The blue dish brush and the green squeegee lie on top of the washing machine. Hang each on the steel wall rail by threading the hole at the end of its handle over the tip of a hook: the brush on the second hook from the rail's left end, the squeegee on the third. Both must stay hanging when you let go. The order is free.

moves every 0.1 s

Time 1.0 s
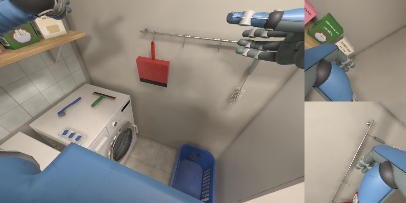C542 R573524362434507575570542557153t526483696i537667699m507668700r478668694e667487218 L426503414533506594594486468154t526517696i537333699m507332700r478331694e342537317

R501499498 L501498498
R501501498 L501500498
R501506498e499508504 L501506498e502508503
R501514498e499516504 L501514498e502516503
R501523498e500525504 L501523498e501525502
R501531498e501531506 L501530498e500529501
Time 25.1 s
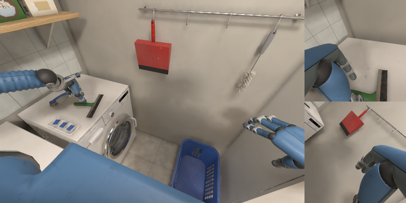C542 R625627321514583555456455578153t526483696i537667698m507668700r478668694e679525182 L377642415518597515558502419032t527466698i527385700m511430619r482435606e328542288

L506498497504456496500
L507498497504456496500
L507499496504456497500
L507500496503456498500
L508500496503456499500
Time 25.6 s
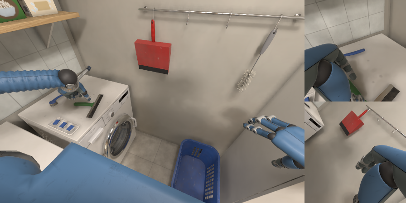C542 R625627320514583555456456578153t526483696i537667698m507668700r478668694e679525182 L378642415510595530594501466032t527466698i527385700m511430619r482435606e334546304

L509499497504456500500
L510499497504456501500
L510499498504456502500e545516561
L510499498504456502500e547516558
L510500498504456502500
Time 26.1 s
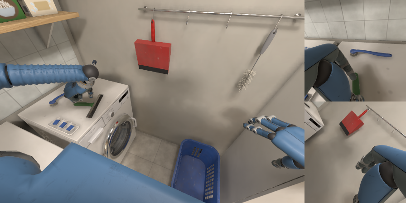C542 R625627320514583555456455578153t526483696i537667698m507668700r478668694e679524181 L380641415490592537597500526032t527465698i527385700m511430619r482435606e348550326

L511500498504455503500e551511552
L511500499503455503500e555502552
L511499500503456504500e558494551
L510499501502456505500e560487549
L510497502502456506500e562484545
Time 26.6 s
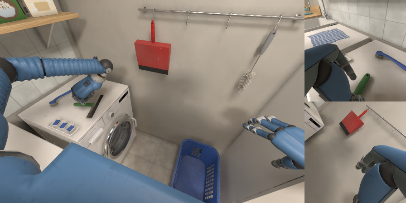C542 R624628320514582555456456578153t526483696i537667698m507668700r478668694e679525181 L382643414465589528564501577032t527465698i527385700m511430620r482435606e367551344

L509496503503456506500e563483541
L508495504503458505500e560486535
L507496504503462504500e556491530
L505497502503470503500e545496523
L504496502503479502500e533497515
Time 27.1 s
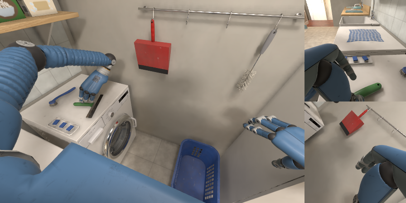C543 R624627320514583555456456578153t526483696i537667698m507668700r478668694e678524180 L383642414448585505513502599032t527465698i527385700m511430620r482435606e388545357

L502496501502488501500e523499510
hold
L501498499501498500500
hold
hold
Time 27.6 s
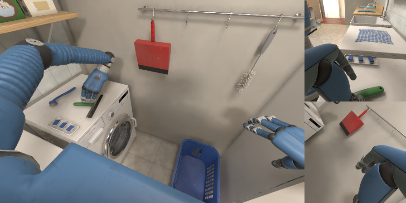C543 R624628320514582555456455578153t526483696i537667698m507668700r478668694e678525180 L384642414447585501502500600032t527465698i527385700m511430620r482435606e392545359

hold
hold
hold
L499499498
hold
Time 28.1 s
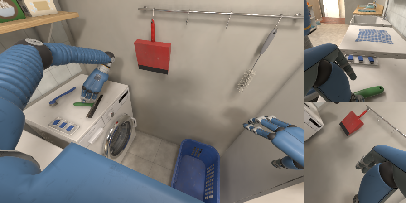C543 R624628320514582555456455578153t526483696i537667698m507668700r478668694e678525180 L384642415447585501502500600032t527465698i527385700m511430620r482435606e392545359

hold
hold
L497502498
L493508498e509505504
L488517497e512503505
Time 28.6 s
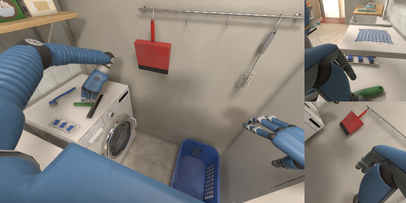C543 R624628320514582555456455578153t526483696i537667698m507668700r478668694e678525180 L383643414447585501502500600032t527465698i527385700m511430620r482435606e391545359

L484524496e515502506
L484526497
L486525497
L492522497
L496518497
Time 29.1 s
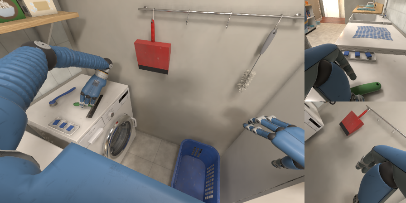C543 R624628320514582555456455578153t526483696i537667698m507668700r478668694e678525180 L377653413447585500502501600032t527465698i527385700m511430620r482435606e394547360

L499512498
L500508499
hold
hold
L500499498
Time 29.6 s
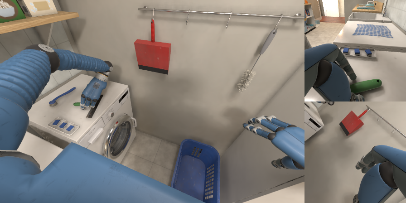C543 R624628320514582555456455578153t526483696i537667698m507668700r478668694e678525180 L377657414447585501502500600032t527465698i527385700m511430620r482435606e395549360

hold
hold
Lt499496500i500506500
Lt499495500i501507500
Li501507500
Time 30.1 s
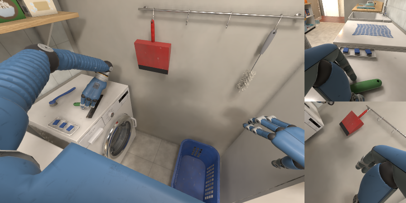C543 R624628320514582555456455578153t526483696i537667698m507668700r478668694e678525180 L377657414447585501502500600028t527463698i527389700m511430620r482435606e395549360

Lt499495500i501507500
Lt499495500i500506500
Lt499495500i500507500
Lt499495500i501507500
Lt499495500i501507500
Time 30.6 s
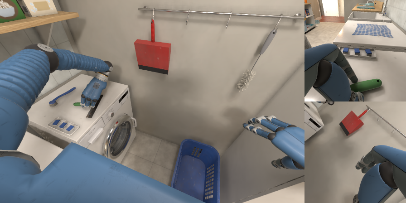C543 R624628320514582555456455578153t526483696i537667698m507668700r478668694e678525180 L377657414447585501502500600017t528458698i528399700m511430620r482435606e395549360

Lt499494500i501507500
Lt499494500i501507500
Lt499498499i500503499
Lt500488497i502511496m500500497r500500498
Lt500478493i503520492m500501495r500500495
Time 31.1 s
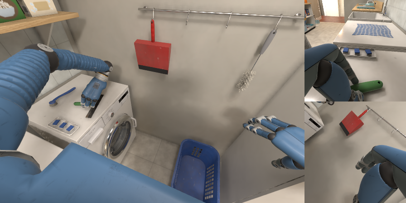C543 R624628320514582555456455578153t526483696i537667698m507668700r478668694e678525180 L377657414447585501502500600012t528455698i529404700m511430619r481435606e395549360

Lt502470491i505527490m500501495
Lm500500495r500500495
L500495498m500500495r500500495
L500491498m500500495
L500484499i503527490m500500495r500499496
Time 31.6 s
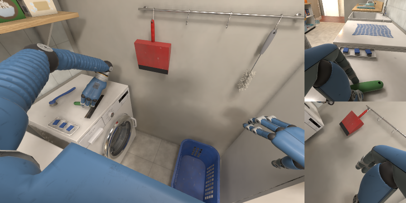C543 R624628320514582555456455578153t526483696i537667698m507668700r478668694e678525180 L377657413447585501502500600009t527453698i531405700m511430611r482435598e395549360

L502476498t501478494i502522493m500500495r500499496
L507468497500502500500t502484496i501515495m500500495r500499496
L514461496500504500500t502487497i501512496m500500495r500499496e501475501
L524455495500507500500t503484496i502515495m500499496r500499496e508460502
L534451494499510500500t503481495i503518494m500499497r500498497e515452502
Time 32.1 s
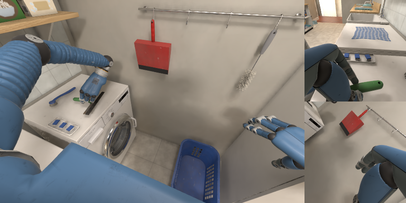C543 R624628320514583555456455578153t526483696i537667698m507668700r478668694e679525180 L381646413447585504506499600010t526453698i529404700m511430603r481433591e392539359

L545450492499513500500t503479494i503521493m500498498r500498498e525446504
L555450490499516500500t504476493i504523492e534444505
L562451488499518501500t504473492i505526491e540445504
L566452487498520501500t504472491i505527490e542449502
L568452487498521501500e548449500
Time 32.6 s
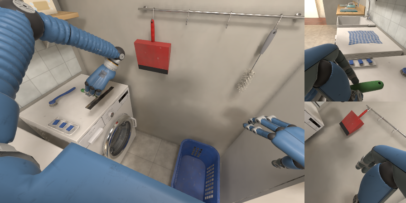C543 R624628320514583555456456578153t526483696i537667698m507668700r478668694e678525181 L401627411449585517529499596011t527453698i531405700m511428601r481431590e400516359

L569453487498521500500e548453498
L570453487499521500500e549457497
L570453487498521500500e553455493
L570454488499521500500e554457491
L569454488499521500500
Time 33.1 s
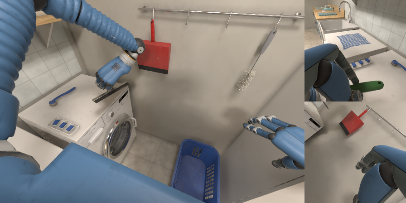C543 R624628320514583555456456578153t526483696i537667698m507668700r478668694e678524181 L429610408456584531556499583010t527452698i530405700m511428601r481431590e417496356

L569454488499521500500
L568455488499521500500
L567455489499521500500t505472492e551464480
L567455489499522500500e551464477
L567455489499522500500
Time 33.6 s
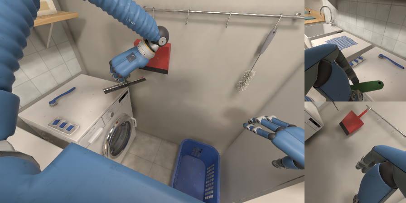C543 R624628320514583555456456578153t526483696i537667698m507668700r478668694e678524181 L456592405466584542578500563010t527453698i530405700m511428601r481431590e434481349

L567454489499522500500
L566455489500522499500
L566455490500522499500
L566455490500522499500e539474472
L567455490500522500500e541473468
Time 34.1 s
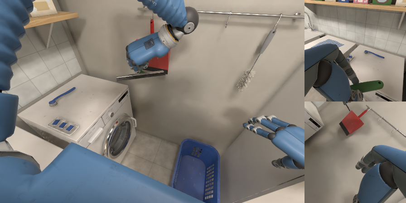C542 R624627320514583555456455578153t526483696i537667698m507668700r478668694e677524181 L484575402480585549593501537010t527453698i530405700m511428601r481431590e447469340

L567454490500522500500e538476469
L567455490500523499500e531482473
L566455491501523499500e526486477
L565455491501523499500t506472491
L565454491501522499500
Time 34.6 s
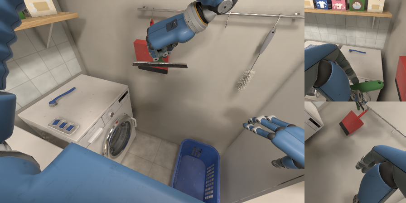C542 R624627320514582555456455578153t526483696i537667698m507668700r478668694e677524182 L511558399495585552600501508011t527453698i530405700m511428601r481431590e459461329

L566454491501523499500
L566454492501523499500
L566455492501523499500
L566454492501523498500
L565454492501523498500
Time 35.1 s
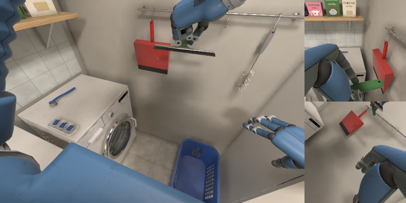C542 R623628320514582555456455578153t526483696i537667698m507668700r478668694e677524182 L539541396510585551598501478011t529453698i530405700m511428601r481431590e466458322

L564456495501522498500
L561458498501521498500
L555463503501518498500
L547469507501516498500
L537476510502512498500
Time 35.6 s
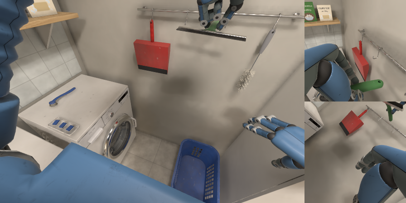C542 R623628320514582555456455578153t526483696i537667698m507668700r478668694e677524182 L564526396523586546589501454011t529453698i530405700m511428601r481431590e474458318

L527482512502509498500
L516488512
L509493510
L503497507
hold
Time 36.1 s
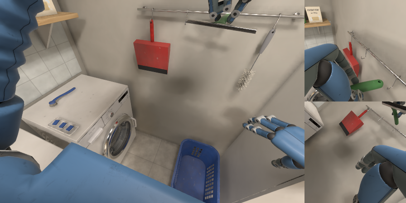C542 R623628320514582555456455578153t526483696i537667698m507668700r478668694e677524182 L572522400527585544585500447011t529453698i530405700m511428601r481431590e478460318

hold
hold
hold
hold
hold
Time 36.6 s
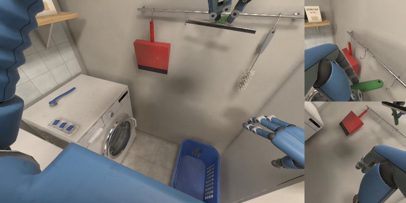C542 R623628320514582555456455578153t526483696i537667698m507668700r478668694e677524182 L572522400528585545585500447011t529453698i530405700m511428601r481431590e477460318

L497498500
L496498500
hold
hold
hold
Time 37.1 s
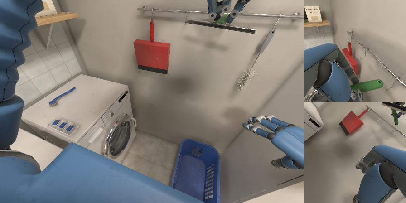C542 R623628320514582555456455578153t526483696i537667698m507668700r478668694e677524182 L572522401528585545585500447011t529453698i530405700m511428601r481431590e477460319

hold
L500499501
L502500503
L506502508
L510504512500499500500
